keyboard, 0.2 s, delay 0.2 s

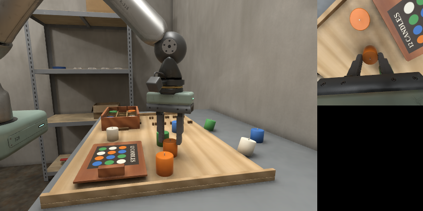R 29 156 417, 0 100 0, -94 0 35, 37. Base. Camera 1013, 0 16 99, 100 1 0

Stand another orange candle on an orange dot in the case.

> a6 r34 w9 x37
